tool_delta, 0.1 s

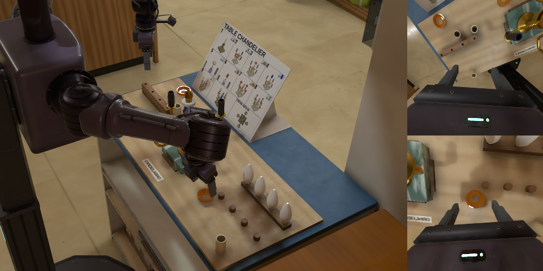R 11 1149 1191, 15 98 13, 65 0 -76, 78. L -182 956 1612, 0 100 -1, 1 -1 -100, 78. Base. Camera 2022, 1 62 78, 100 -1 0

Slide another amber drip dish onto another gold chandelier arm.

R501500500 L493440515501500500500 B500500500
